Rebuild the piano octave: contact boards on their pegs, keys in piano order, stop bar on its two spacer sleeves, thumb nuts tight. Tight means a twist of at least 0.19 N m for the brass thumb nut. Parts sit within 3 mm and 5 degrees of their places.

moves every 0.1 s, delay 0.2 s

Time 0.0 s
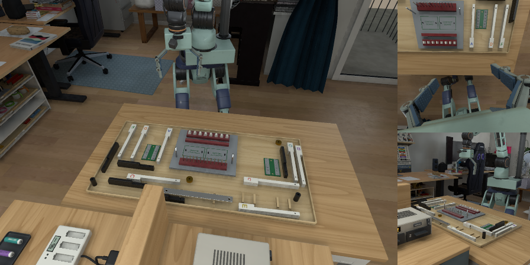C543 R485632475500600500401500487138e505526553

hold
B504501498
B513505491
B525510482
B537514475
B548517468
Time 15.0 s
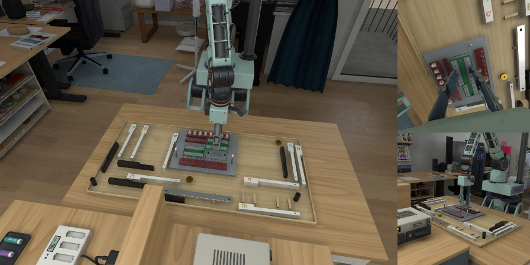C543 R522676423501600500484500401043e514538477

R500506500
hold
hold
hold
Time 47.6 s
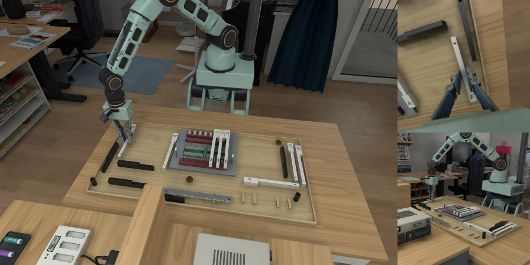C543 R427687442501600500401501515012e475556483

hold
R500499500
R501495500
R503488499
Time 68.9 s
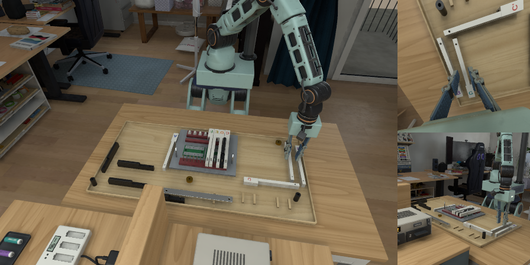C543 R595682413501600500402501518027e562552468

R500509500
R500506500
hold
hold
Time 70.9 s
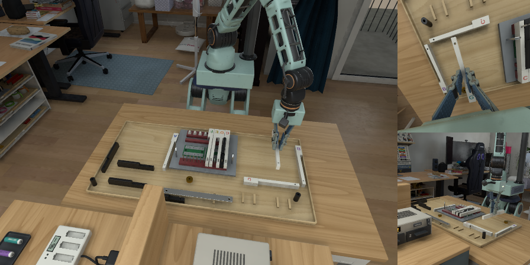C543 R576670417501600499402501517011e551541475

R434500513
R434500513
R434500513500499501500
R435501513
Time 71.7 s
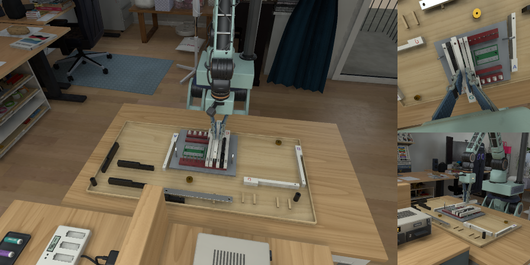C543 R519668427501600499401501516011e526532485

R488507502
R497505500
hold
hold
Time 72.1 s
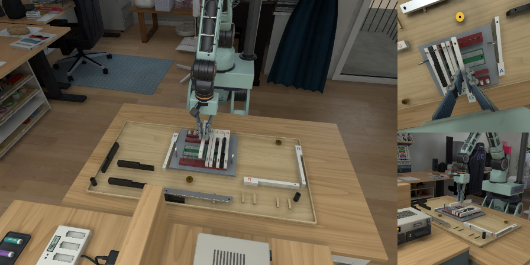C543 R509671429501600499401501516011e520533485

hold
R500501500
R500503500
R500504500
R500503500
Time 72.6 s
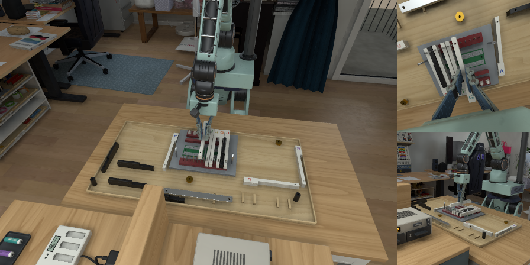C543 R509671429500600499401500516011e520533484

R500503500
R500503500
R500504500
R500505500
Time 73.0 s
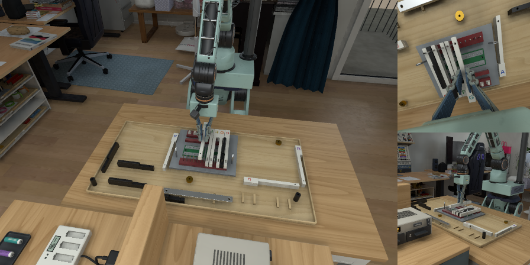C543 R509673429500600499401500516011e520534483

R500506500
R500506500
R500505500
R500505500
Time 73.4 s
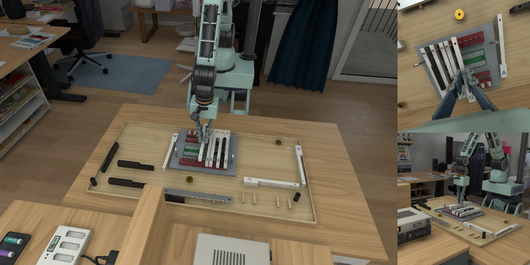C543 R509675429500600499401500516011e520535481

R500505500
R500506500
R500506500
R500505500500499500500
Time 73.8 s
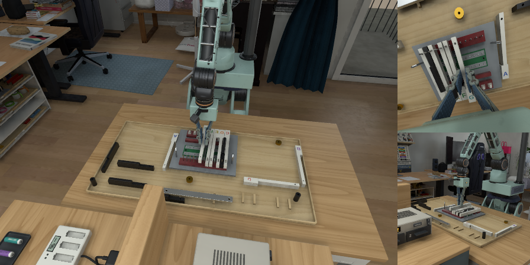C543 R509678429500600499401500516011e519536479

R500505500
R500506500
R500505500
R500503500
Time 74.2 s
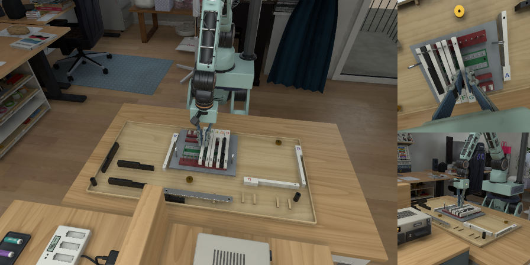C543 R509680429500600499401500515011e519537478

hold
hold
R500501500500500500510
R500501500500500500505
hold
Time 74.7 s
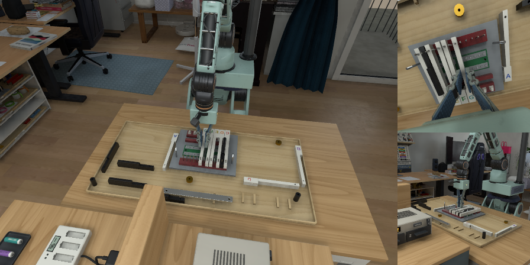C543 R509681429500600499401500515011e519538477

hold
R500498500
R500495500
R497491500
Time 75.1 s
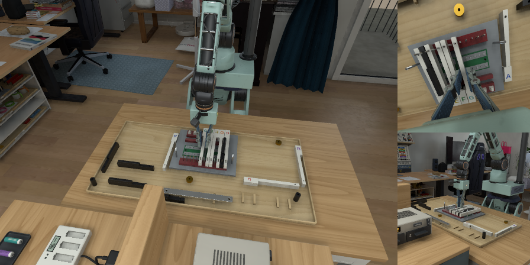C543 R509681429500600499401500515016e519538477

R485487499
R470485498500501500500
R451491498
R440498498501501500500
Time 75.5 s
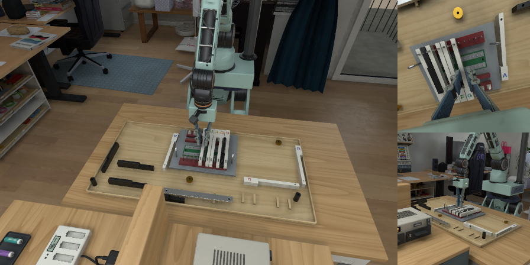C543 R506678429500600499401500515016e518536479

R440501498501501500500
R450500498500501500500
R470499499
R487500499
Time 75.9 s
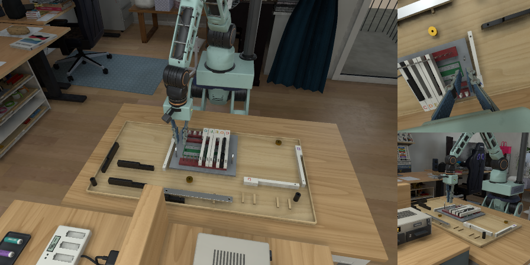C543 R483675427501600500401501517016e507538479

R497500499
R499500500
hold
hold
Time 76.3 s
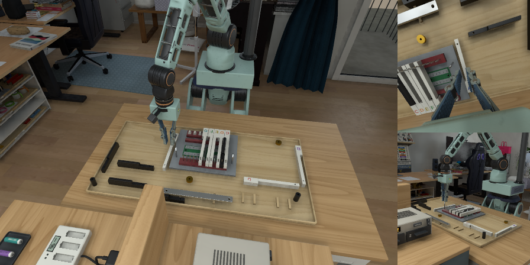C543 R474675427501600500401501517016e503540479

R500507500500500500508
R500515500
R500522500
R501524500
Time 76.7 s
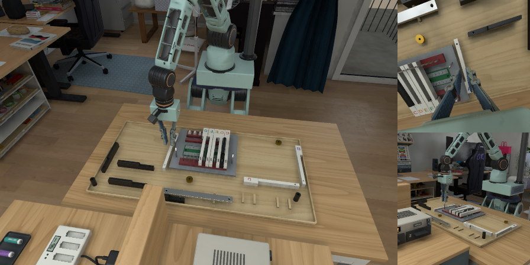C543 R474677427500600500401500517018e503541479

R500520500
R500514500
R500506500
hold
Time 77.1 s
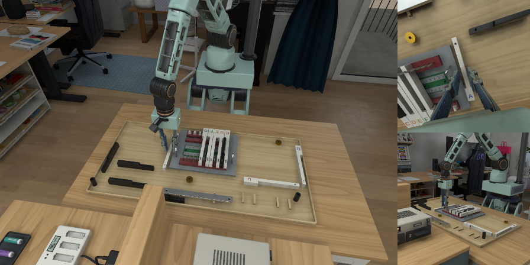C543 R474687427501600500401501517024e500546473

hold
R500500500500500500476
hold
hold
hold
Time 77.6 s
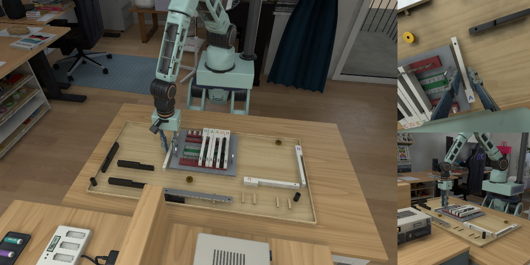C543 R474687427501600500401501517023e500546473

hold
hold
R500499500
R500494500
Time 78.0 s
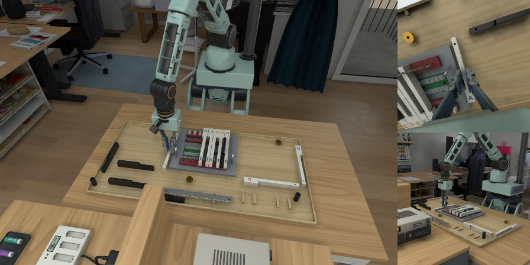C543 R474687427501600500401501517011e499546473

R500487500
R500475501
R500464501
R502462500
